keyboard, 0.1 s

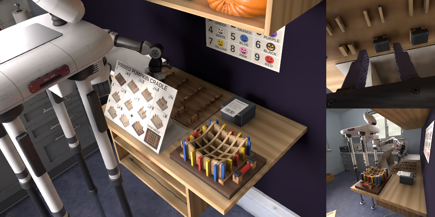R -156 971 1378, -18 97 -16, 68 0 -73, 38. Base. Camera 1034, -7 62 78, 99 11 0

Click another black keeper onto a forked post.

> a2 f9 s2
